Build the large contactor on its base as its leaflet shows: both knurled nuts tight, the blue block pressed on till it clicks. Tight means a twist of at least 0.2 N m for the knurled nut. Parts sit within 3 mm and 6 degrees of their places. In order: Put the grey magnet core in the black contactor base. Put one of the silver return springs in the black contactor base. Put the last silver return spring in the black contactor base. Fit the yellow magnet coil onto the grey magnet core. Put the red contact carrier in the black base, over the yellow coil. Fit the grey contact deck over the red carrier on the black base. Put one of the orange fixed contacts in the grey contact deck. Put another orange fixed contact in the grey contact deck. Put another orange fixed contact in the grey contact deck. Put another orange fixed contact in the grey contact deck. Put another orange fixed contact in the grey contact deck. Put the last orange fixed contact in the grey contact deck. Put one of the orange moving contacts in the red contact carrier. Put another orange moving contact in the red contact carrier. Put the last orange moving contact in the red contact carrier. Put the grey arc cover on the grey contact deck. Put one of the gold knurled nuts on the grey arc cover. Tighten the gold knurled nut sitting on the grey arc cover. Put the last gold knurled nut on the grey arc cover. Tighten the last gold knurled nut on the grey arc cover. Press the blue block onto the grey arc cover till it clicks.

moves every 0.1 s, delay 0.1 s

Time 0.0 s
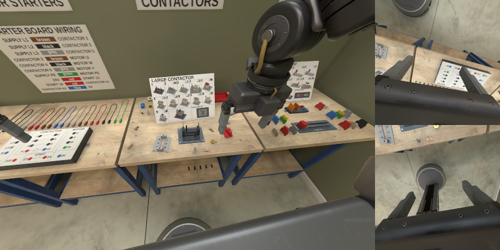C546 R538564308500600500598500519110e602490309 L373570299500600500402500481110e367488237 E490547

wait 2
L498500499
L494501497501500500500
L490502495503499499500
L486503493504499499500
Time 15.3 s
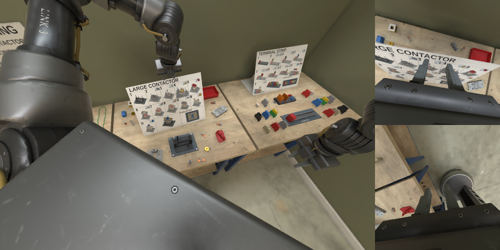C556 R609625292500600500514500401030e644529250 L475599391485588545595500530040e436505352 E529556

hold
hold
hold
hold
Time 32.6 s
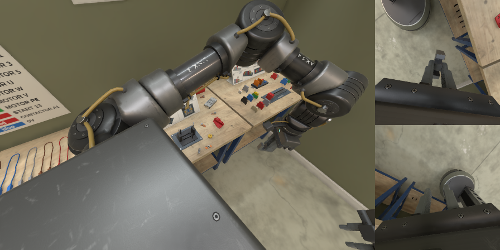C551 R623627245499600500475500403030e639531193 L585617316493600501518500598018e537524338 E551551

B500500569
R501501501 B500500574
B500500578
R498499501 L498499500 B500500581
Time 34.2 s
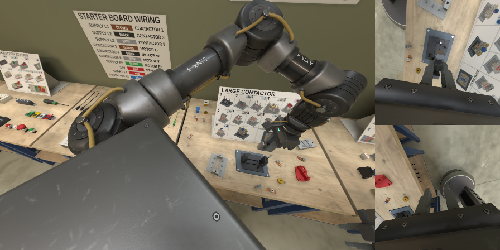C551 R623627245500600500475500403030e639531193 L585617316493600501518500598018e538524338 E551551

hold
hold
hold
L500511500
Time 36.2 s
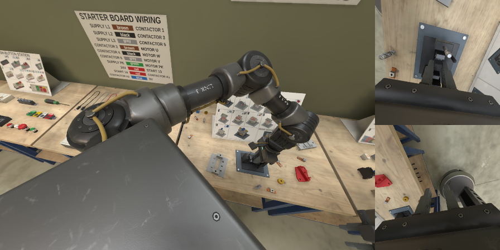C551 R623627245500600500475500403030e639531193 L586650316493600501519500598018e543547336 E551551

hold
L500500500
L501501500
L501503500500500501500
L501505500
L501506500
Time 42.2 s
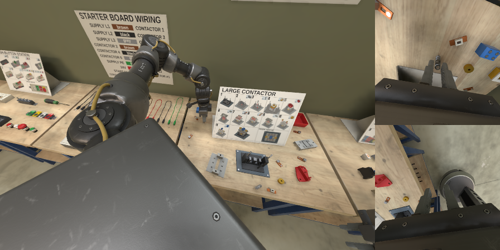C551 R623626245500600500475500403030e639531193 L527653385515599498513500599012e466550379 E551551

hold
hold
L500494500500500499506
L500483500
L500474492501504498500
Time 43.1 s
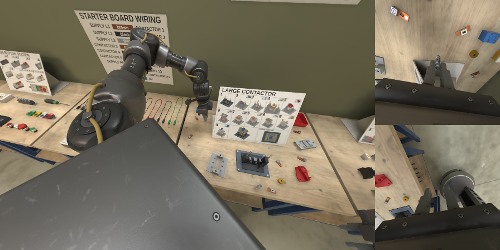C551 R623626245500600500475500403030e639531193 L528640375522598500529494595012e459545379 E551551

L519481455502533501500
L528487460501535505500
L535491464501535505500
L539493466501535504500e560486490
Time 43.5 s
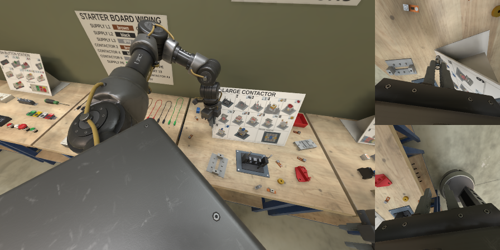C551 R623627245500600500475500403030e640531193 L536633358518598493570493571012e468539379 E551551

L540495467501534502500
L539495468501534501500
L539495470500534501500
L538497471499535502500
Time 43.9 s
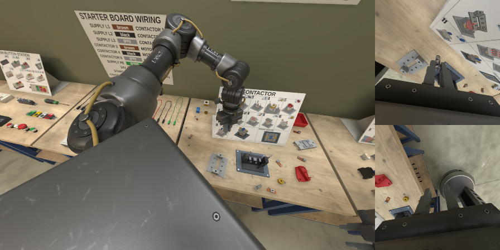C551 R623627245500600500475500403030e639531193 L553630344510599487596495529012e492534374 E551551

L539498471500535502500
L539498470500535502500e555492466
L539498470501535502500e554492461
L535499473501533501500e548494460
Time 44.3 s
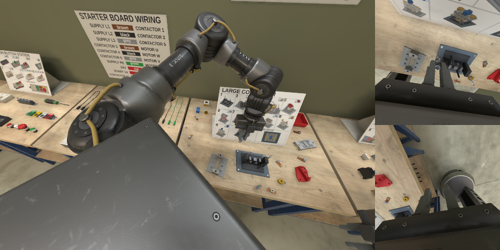C551 R623627245500600500475500403030e639531193 L569629332499599484598498479012e515532363 E551551

L531502477501529501500e541498462
L522507485501520500500e529502471
L511514493500510500500
L502515499
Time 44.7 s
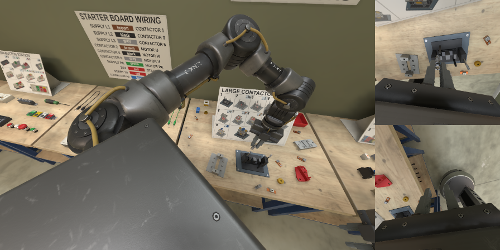C551 R623627245500600500475500403030e639531193 L580631324492599488584500446012e532531348 E551551

hold
hold
L500499499
hold
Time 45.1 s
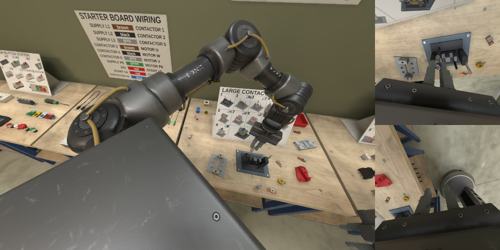C551 R623627245500600500475500403030e639531193 L581634324492599487584500445012e534534347 E551551

hold
hold
L500500501
L500500501
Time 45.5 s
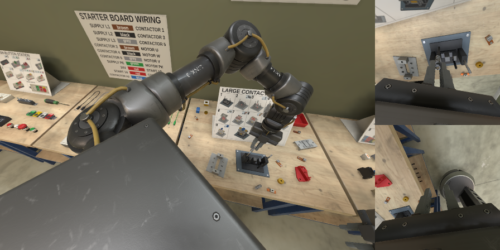C551 R623627245500600500475500403030e639531193 L581634324492599487584500445012e534534347 E551551

hold
hold
L501502500501501500500
L502504500
L501506499
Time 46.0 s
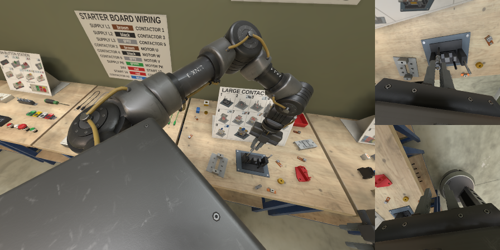C551 R623627245500600500475500403030e639531193 L581635324492599488583500445012e534534347 E551551

L500509499
L499515500
L500519501
L500523501
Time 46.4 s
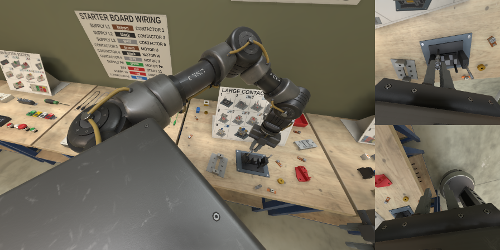C551 R623627245500600500475500403030e639531193 L581640324492599488583500445012e535538346 E551551

L500524500
L500522500500500500500
L500516500
L500509500
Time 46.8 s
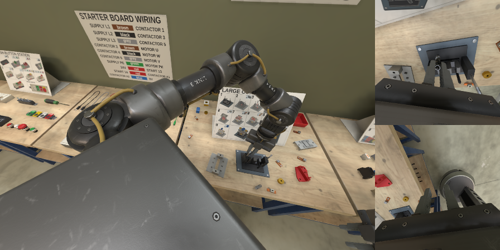C551 R623627245500600500475500403030e639531193 L581649324492599488583500445012e537545345 E551551

hold
hold
L500500500500500500515
hold
hold
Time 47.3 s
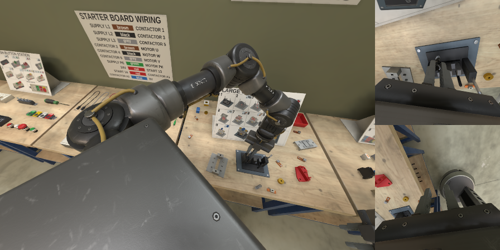C551 R623627245500600500475500403030e639531193 L581650324492599488583500445017e537546345 E551551

L500500500
L500498500
L500487500
L500473500
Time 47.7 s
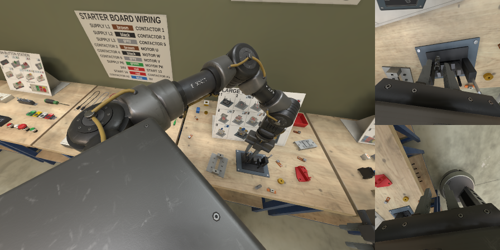C551 R623627245500600500475500403030e639531193 L581649324491599488583500445027e537546345 E551551

L500458499
L499451496500501500500e494462500
L499456489501503500500
L499467478502505499500
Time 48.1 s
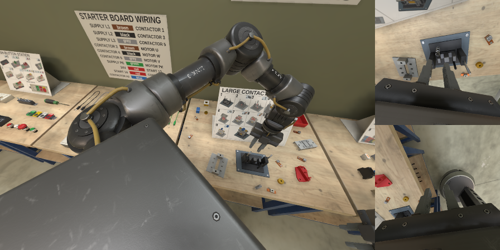C551 R623627245500600500475500403030e640531193 L581631322492599489582500443027e534531345 E551551

L500487465503508498500
L500503456504511497500
L500517451504512497500
L500524451503512496500
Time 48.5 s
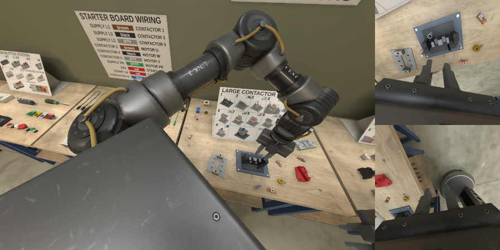C551 R623627245500600500475500403030e639531193 L581629308494600494575501434027e537528340 E551551

L500528453503511496500
L500528457503511496500
L499525467502508497500
L500520478501505498500e510512483
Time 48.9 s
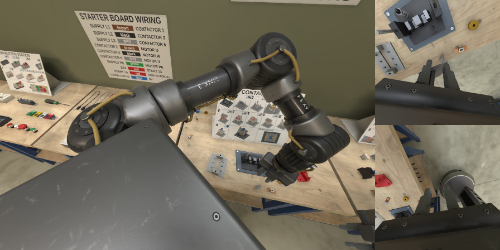C551 R623627245500600500475500403030e639531193 L582640289499600499563500423027e546535329 E551551

L500511490
L500504497500501499500
hold
hold
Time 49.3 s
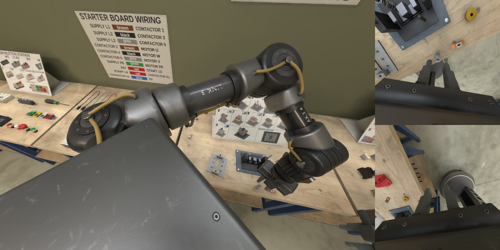C551 R623627245500600500475500403030e639531193 L582644285500600500561500421027e549538324 E551551

hold
L501511500
L502522500
L501525500501501501500e503525498
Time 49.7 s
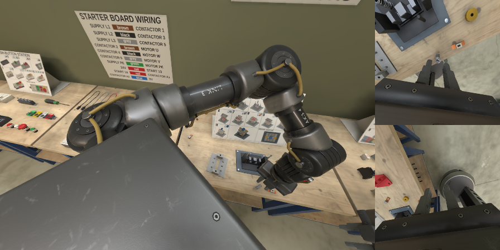C551 R623627245500600500475500403030e639531193 L582647286500600500561500421027e550539324 E551551

Re500501500 L501518500e501523500
L500510500500500500500
hold
hold
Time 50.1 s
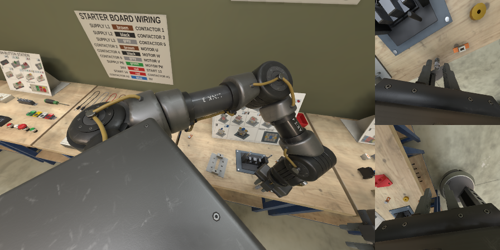C551 R623627245500600500475500403030e639531193 L582653286500600500561500420027e550548323 E551551

hold
hold
L500500500500500500482
hold
hold
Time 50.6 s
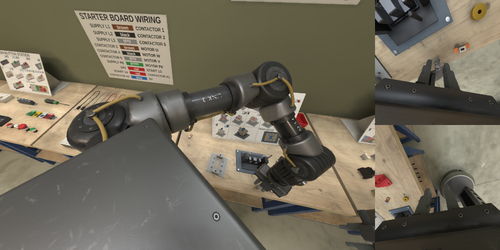C551 R623627245500600500475500403030e639531193 L582653286500600500561500421027e550548324 E551551

hold
hold
hold
L501494502500499500500
L502484506500497500500
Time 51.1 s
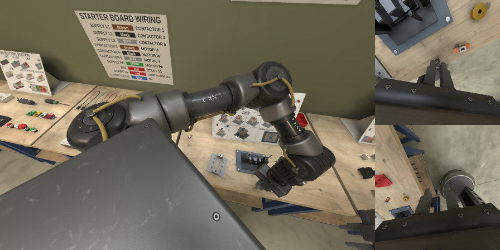C551 R623627245500600500475500403030e639531193 L582652286500600500561500421012e550548324 E551551

L505474514500494500500
L507467523500491500500
L510465530500487500500
L512465535500485500500
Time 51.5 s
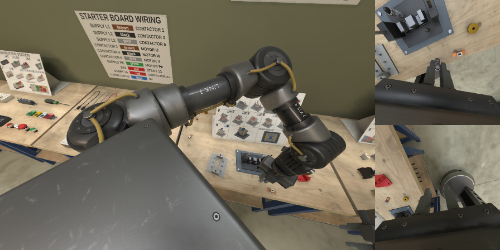C551 R623627245500600500475500403030e639531193 L585642293500600500568500427012e548542328 E551551

L512472534499486500500
L511481531500487500500
L509493523500490500500
L505506514500494500500
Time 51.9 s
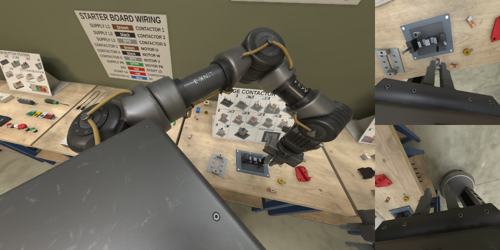C551 R623627245500600500475500403030e639531193 L590632307500600500582500443012e543534335 E551551

L502510507
L500507502
hold
hold
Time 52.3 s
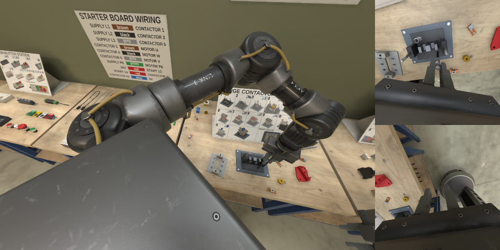C551 R623627245500600500475500403030e639531193 L590634308500600500583500445012e542537335 E551551

hold
hold
L501503500
L501506500
L501509499
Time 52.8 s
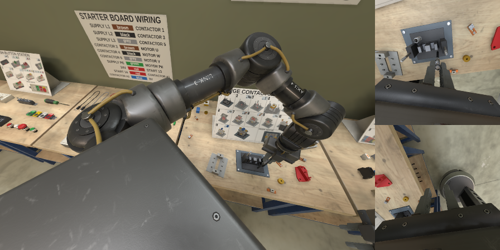C551 R623627245500600500475500403030e639531193 L590636308500600500583500445012e543538335 E551551

L500511499
L500516500
L500520500
L500522500e504512495
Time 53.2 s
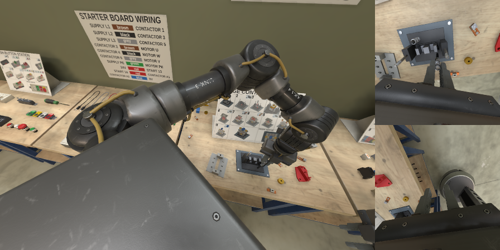C551 R623627245500600500475500403030e639531193 L591642308500600500583500445012e544542335 E551551

L500521500e503512497
L499518500
L499514500
L500507500
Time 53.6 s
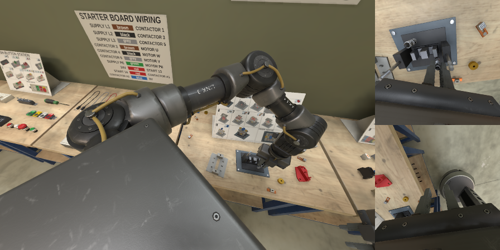C551 R623627245500600500475500403030e639531193 L590649308500600500583500445012e545547334 E551551

hold
hold
L500500500500500500512
hold
hold
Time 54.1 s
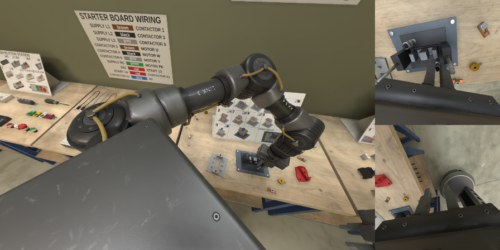C551 R623627245500600500475500403030e639531193 L591650308500600500583500445012e545548333 E551551

hold
L500492500
L500479500
L497463502
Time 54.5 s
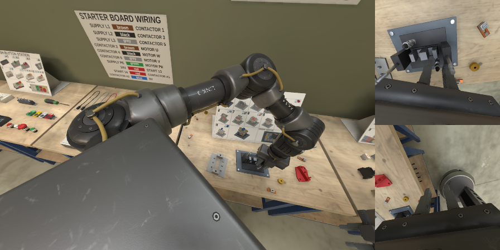C551 R623627245500600500475500403030e639531193 L591648308500600500583500445024e544545334 E551551

L491453506
L481453514
L470462523e473468529
L462474531e467475534
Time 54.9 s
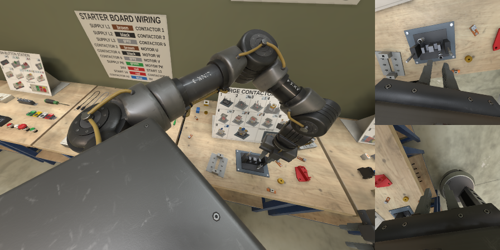C551 R623627245500600500475500403030e639531193 L587632311500600500583500445024e540534339 E551551

L457483535e462480536
L454491536
L453495536
L453498536
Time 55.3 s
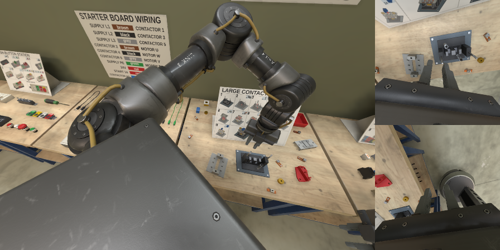C551 R623627245500600500475500403030e639531193 L568624326501600500583499445024e520525357 E551551

L453500536
L454501536
L454502535e451498524
L460504531
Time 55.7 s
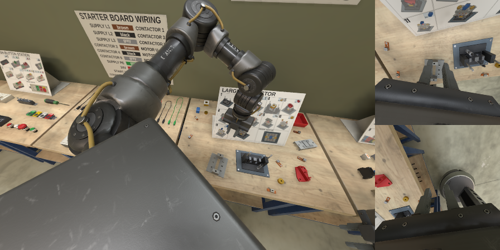C551 R623627245500600500475500403030e639531193 L550624339500600500583499445024e504525367 E551551

L469507524
L482507514
L493504506
hold
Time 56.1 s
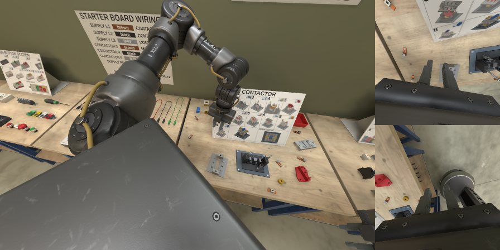C551 R623627245500600500475500403030e640531193 L537626349500600500583499445024e490527373 E551551

hold
hold
B500500499
B500500491
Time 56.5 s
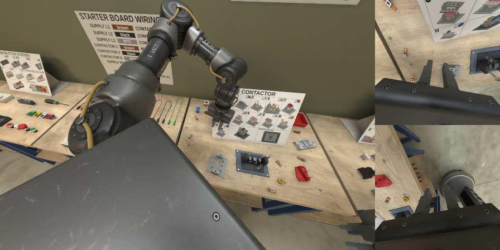C551 R623627245500600500475500403030e639531193 L537626349500600500583500445024e489527373 E551551

B500500479
B500500471
B500500478
hold
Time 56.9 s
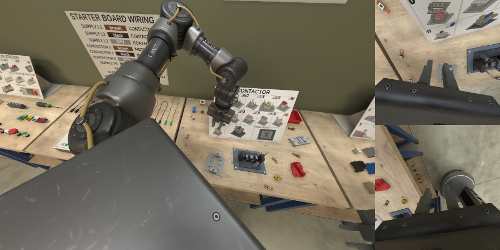C551 R623627245500600500475500403030e640531192 L537626349500600500583500445024e490527373 E551551

hold
hold
hold
hold
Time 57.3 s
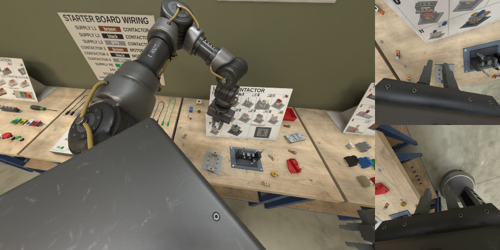C551 R623627245500600500475500403030e640531193 L537626349500600500583500445024e490527373 E551551

L501499498
hold
hold
hold
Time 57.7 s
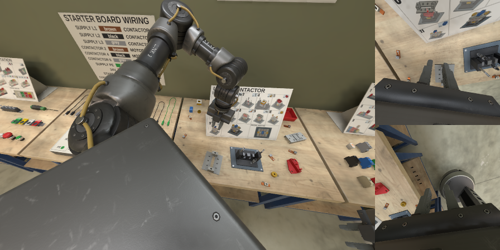C551 R623627245500600500475500403030e639531193 L537626349500600500583500445024e489527374 E551551

hold
L497487502500498500534
L492474506500494500500
L480473515499486500500
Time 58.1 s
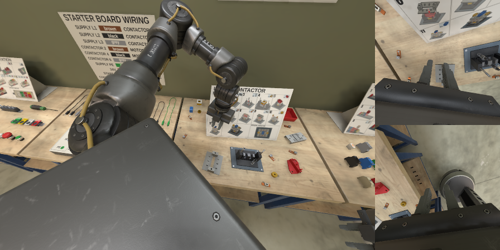C551 R623627245500600500475500403030e639531192 L536625349500600500584500446024e488526373 E551551

L468481526498478501500
L461495536498471501500
L461506542498468501500e451510507
L465516544497466501500e455515506
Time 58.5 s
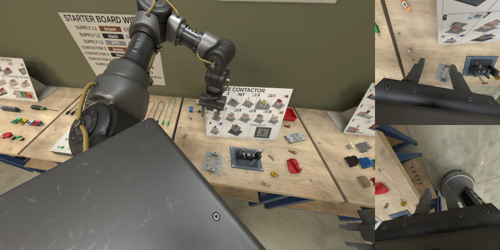C551 R623627245500600500475500403030e640531193 L523617361500600498597499478058e466525376 E551551

L470519545497465501500e464518504
L476521547498464500500
L481522548498464500500
L488522551498464499500e489524503
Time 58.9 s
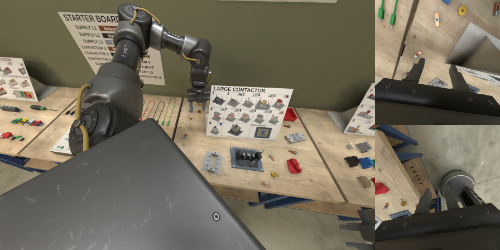C551 R623627245500600500475500403030e639531193 L511625380502600493596500528058e453532378 E551551

L494522552499464499500e498522503
L501522553499464499500
L507522553499464499500
L514521554499465498500
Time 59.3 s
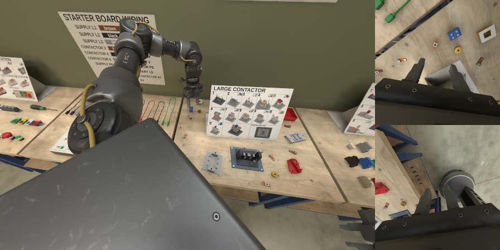C551 R623626245500600500475500403030e640531192 L509634402507599492569501572058e457541379 E551551

L518521554500466498500
L522521552500468498500
L525522548500470498500
L523521538501477498500
